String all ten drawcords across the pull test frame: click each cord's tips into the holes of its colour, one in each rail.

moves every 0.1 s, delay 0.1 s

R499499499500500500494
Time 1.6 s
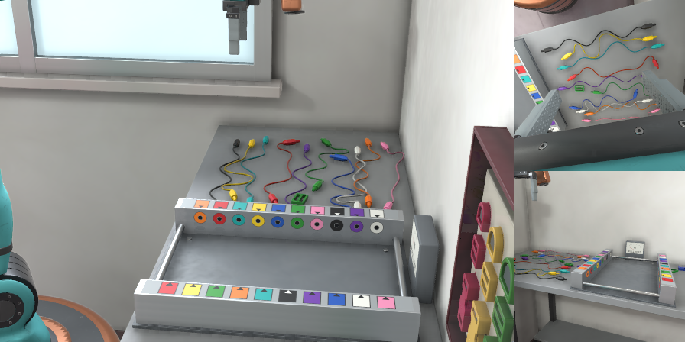C524 R490589606500600500510500600110

R503503496500499500500
R509509491500498500482
R518519482500493500500
R527529474500487500489
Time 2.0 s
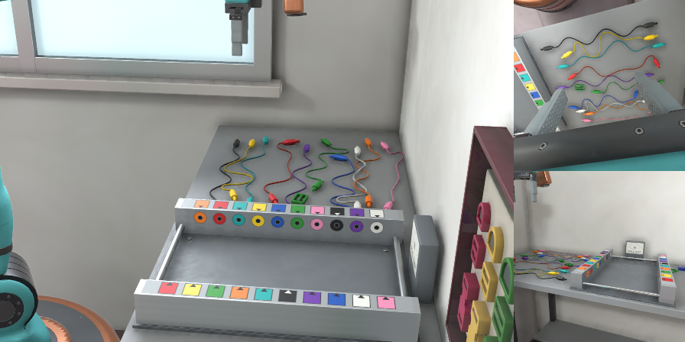C524 R492591604500600500509500600092

R533536469500480500500
R536538467500477500489
R536538467500475499500
R536538467500475499488
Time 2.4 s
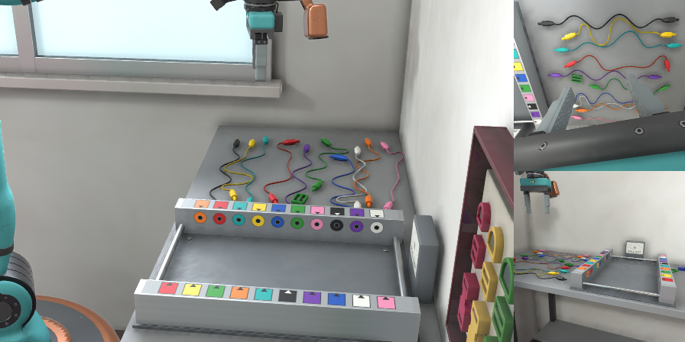C524 R503602595499600500487500599070

R535538467500474499500
R535538466500474500489
R536538467500474500500
R536537467500474499489
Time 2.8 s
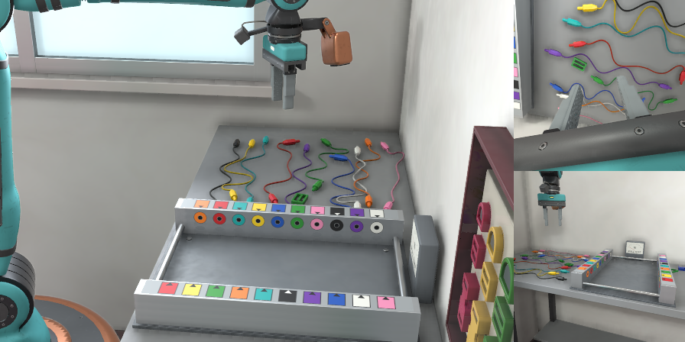C524 R515615585499600500459500591047

R536538467500475499500
R535538467500475499491
R535539468500475500500
R535538468500474500500
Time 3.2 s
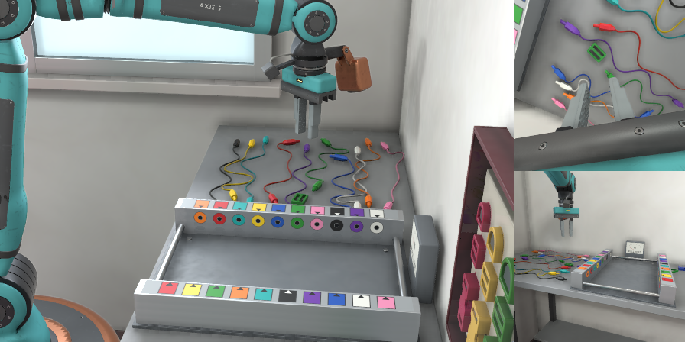C524 R527628574500600500435500576027

R536539467500475500500
R537541466500476499500
R533538469500482499500
R528533474500488499500
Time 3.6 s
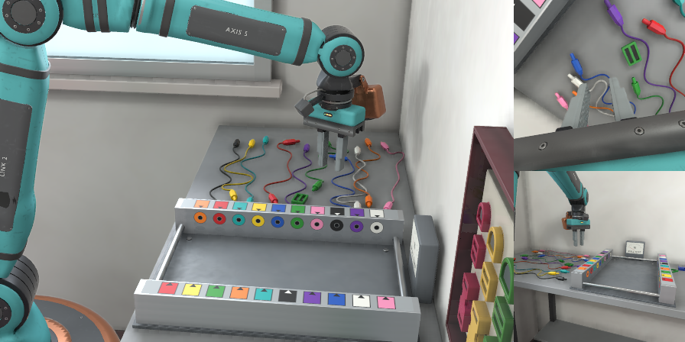C524 R539641564500600500416499555027

R518521482
hold
R503503496
hold
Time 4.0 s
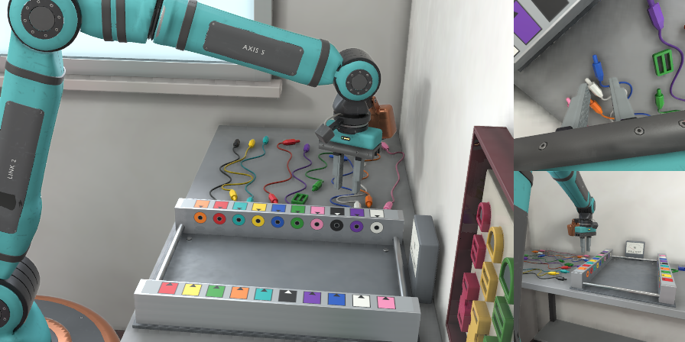C524 R545649558500600501413500549027

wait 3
R498498500
R498497500
hold
hold
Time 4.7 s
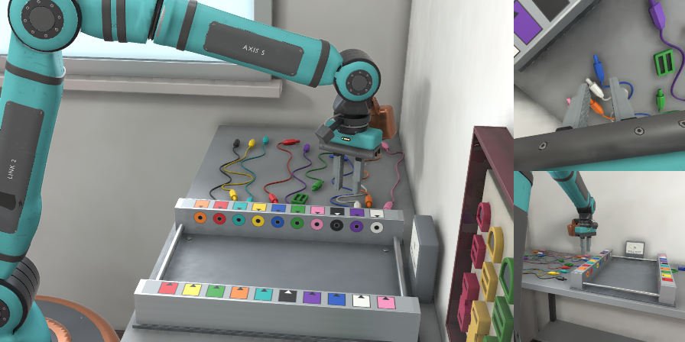C524 R545649558500600500413500549027

hold
R499500499500501500506
R499507498500505500500
R499515496500511500500
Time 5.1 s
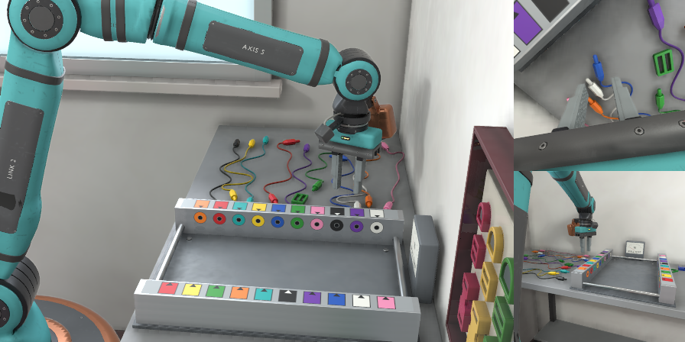C524 R545649558500600500413500549033

R499525496500515500500
R499530496500517500500
R499528497500513500500
R499523498
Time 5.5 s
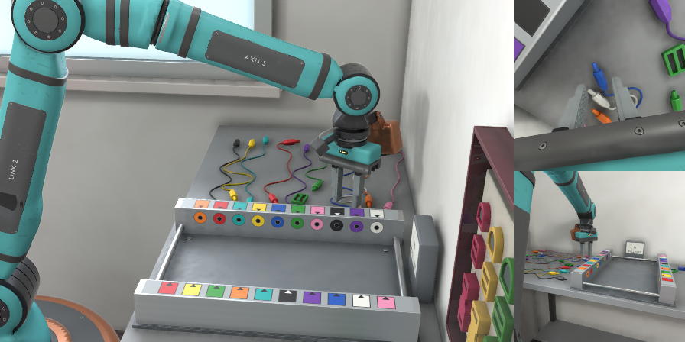C524 R545657557500600500422500562033

R499513499
R499506500
hold
R499499500500500500467
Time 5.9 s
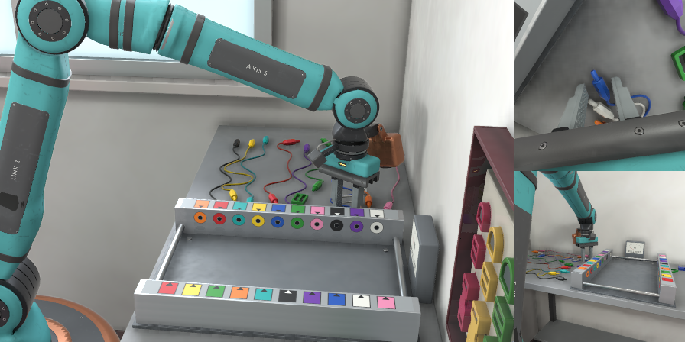C524 R545662557500600500424500566033

hold
hold
hold
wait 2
R499490500
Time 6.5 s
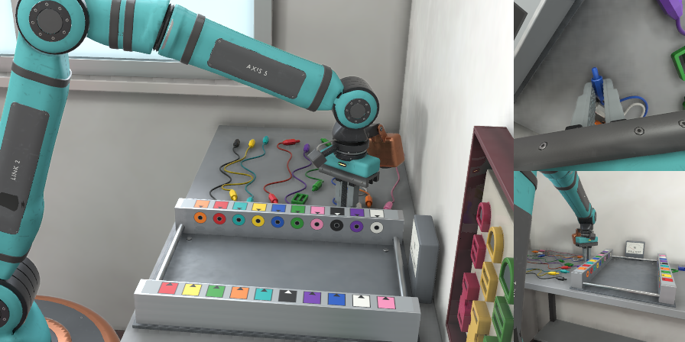C524 R545662557500600500424500566012

R499479499
R497460498500498500500
R492446494500495500500
R482441486500491500500
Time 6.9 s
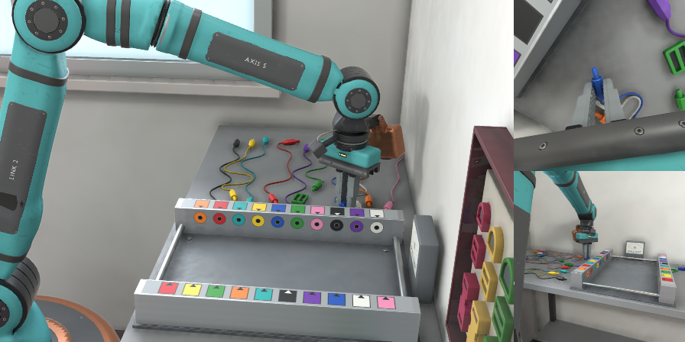C524 R545654556500600500424500565012

R470447476500489500500
R459463464500487500500
R453478455500486500500
R455490446500486500500
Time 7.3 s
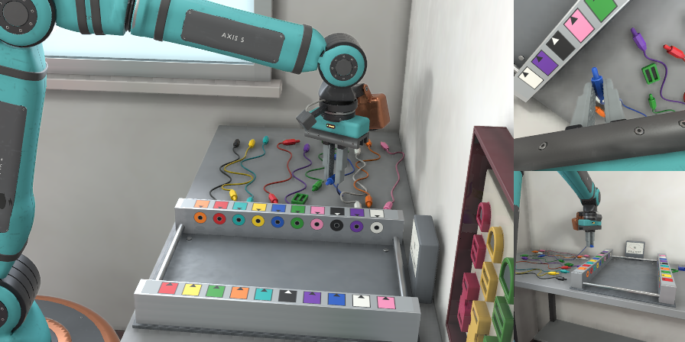C524 R535639548500600500416500555012

R462496440500486500500
R475500434499486500500
R488502430499486500500
R501504429499486500500
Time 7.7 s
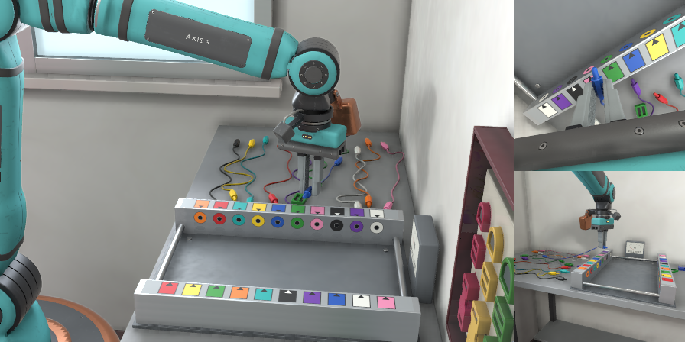C524 R524638529500600501409500541012

R511505429499486500500
R519508430499486500500
R523511431499486500500
R521518434499486500500
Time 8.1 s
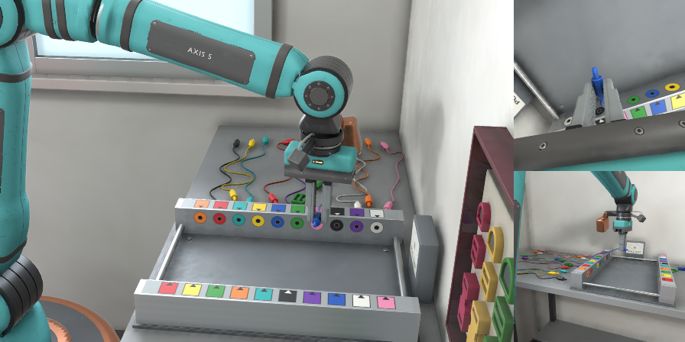C524 R528640506500600501403500525012

R516525437499487500500
R508530444499490500500
R502530452499493500500
R498523464
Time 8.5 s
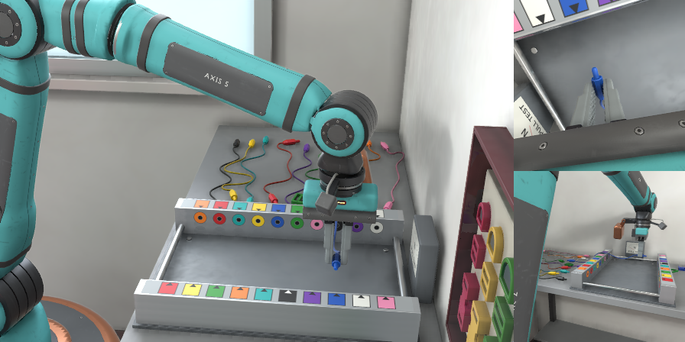C524 R533648486500600500401500512012

R497513475
R497505486500500500500
hold
hold
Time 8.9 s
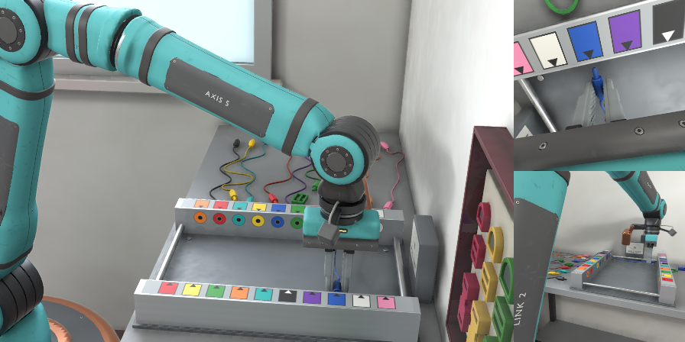C524 R532653478500600500400500510012

R500499500
hold
hold
hold
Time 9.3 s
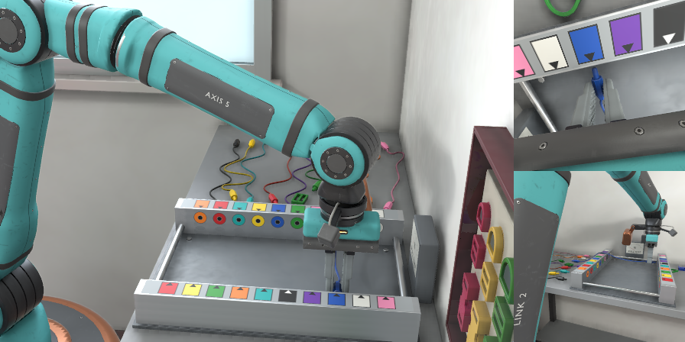C524 R533653477500600500401500510012

hold
R499498502
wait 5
R498499498
R497498496
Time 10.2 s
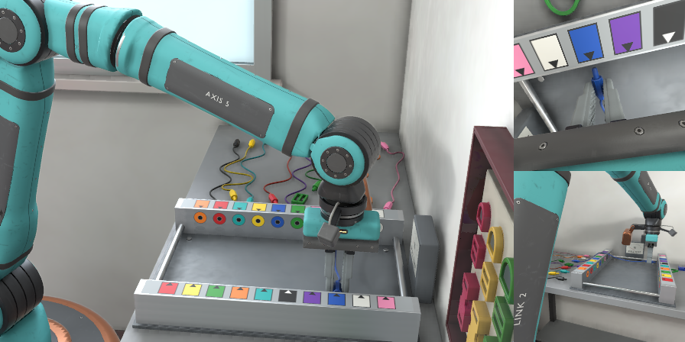C524 R532653478500600500401500510012

R497498494
R498498493
R498499493
R499499493
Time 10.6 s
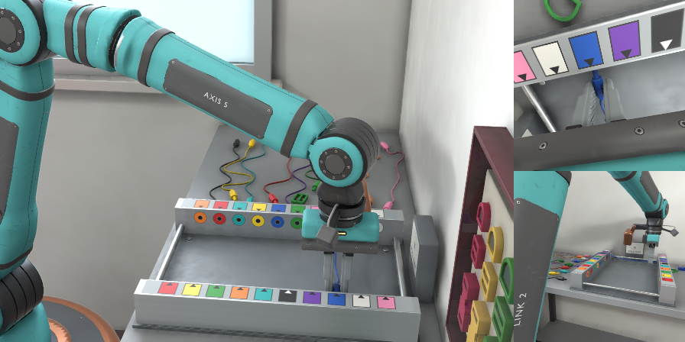C524 R532653476500600500401500510012

R498499494
R499499493
R499499493
R499499493
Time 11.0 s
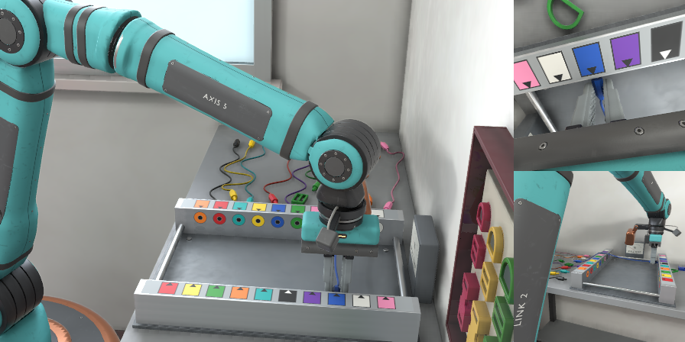C524 R532653474500600500401500510012

R498500492
R498500492
R498500491
R499499501
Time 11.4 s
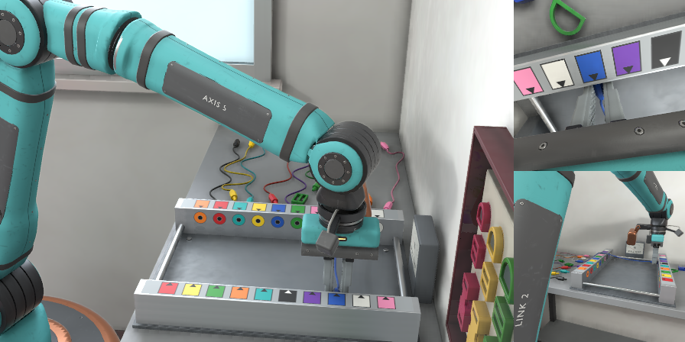C524 R531653472500600501400500510012

hold
hold
hold
R499499500
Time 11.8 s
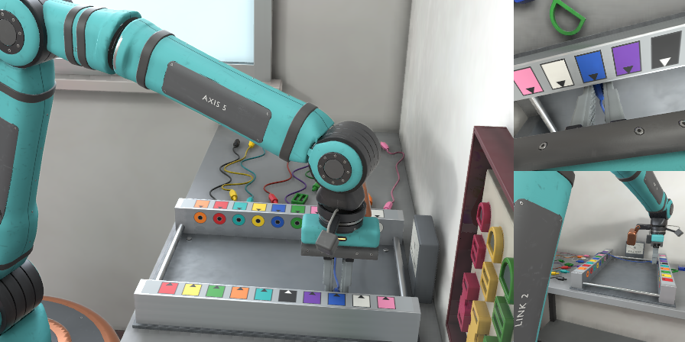C524 R531653472500600501400500510012

hold
R499499501
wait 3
R499498501500500500512
hold
hold
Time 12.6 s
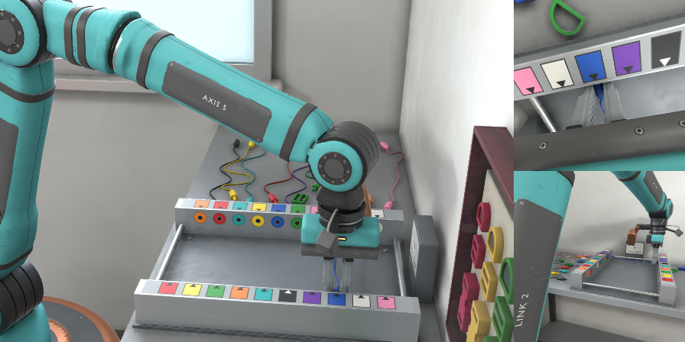C524 R531653472500600500400500510012

hold
R500496501
R500488503
R500478509500500500503
R501465522
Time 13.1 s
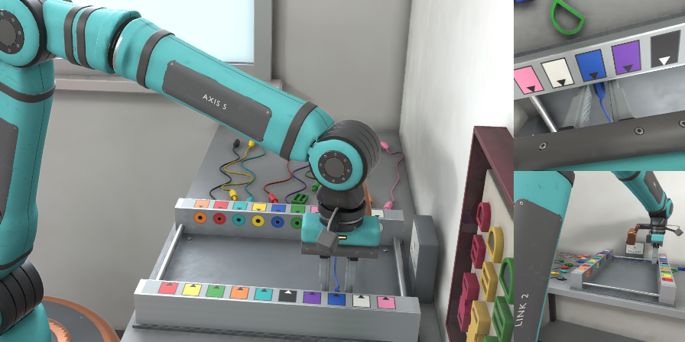C524 R532652472500600500400500510024

R503461536
R505469552
R506483563
R506494570
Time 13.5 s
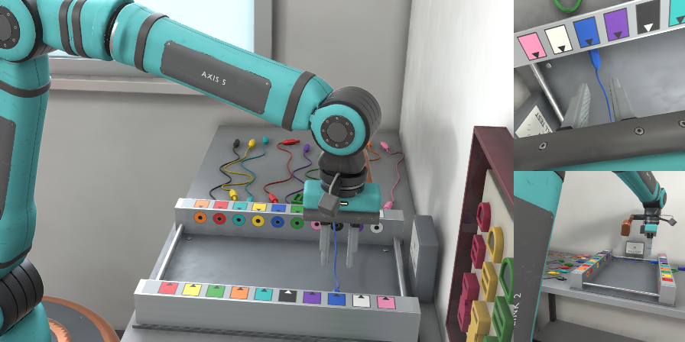C524 R532641482500600500401500510027

R506498572
R506500572
R506501572
R506501572
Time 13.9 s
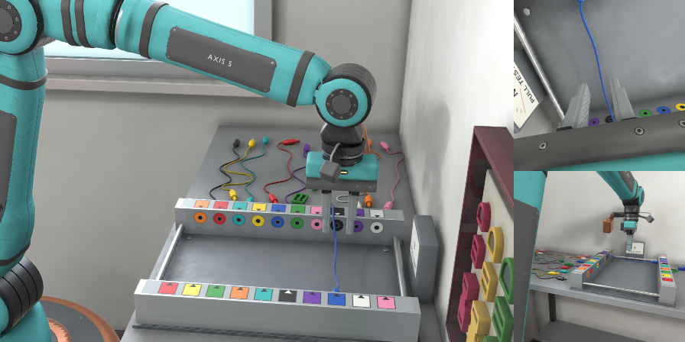C524 R535640504500600500401500510027

R506500572
R506500572500499500500
R506501572
R506502572
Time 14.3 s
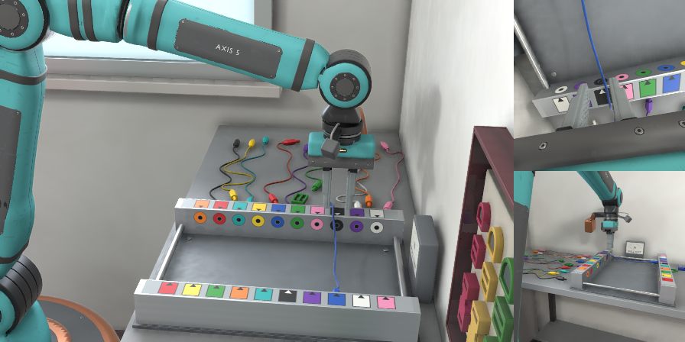C524 R537641527500600500400500510027

R506503572
R506505571
R505507567
R504508554
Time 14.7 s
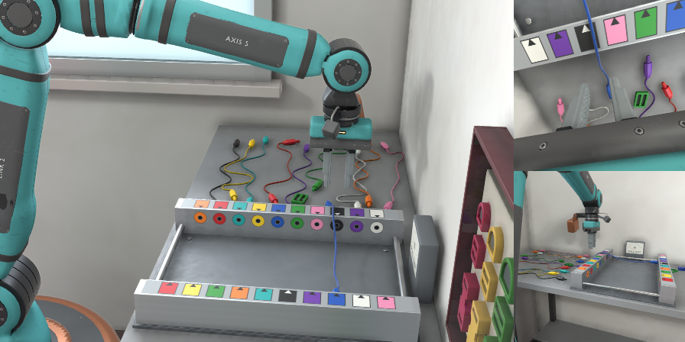C524 R539642551499600499400500509027

R503507539
R502504522
hold
hold
